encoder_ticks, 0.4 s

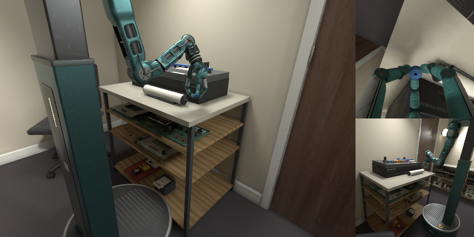R joints 11 8 114 -36 -106 -114, 422 -118 860, 11 6 -99, 0 100 6, 23, tips 0 -18 152, 18 11 152, -17 10 152. Torso joints 680. Base. Camera -306 -684 1107, 67 64 -38, 70 -72 2
2172,2142,3348,1635,847,754,23,0,-18,152,18,11,152,-17,10,152,680,0,0,2048

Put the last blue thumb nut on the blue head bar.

2188,2289,3347,1689,811,551,8,0,-11,149,10,6,148,-9,5,148,680,0,0,2048
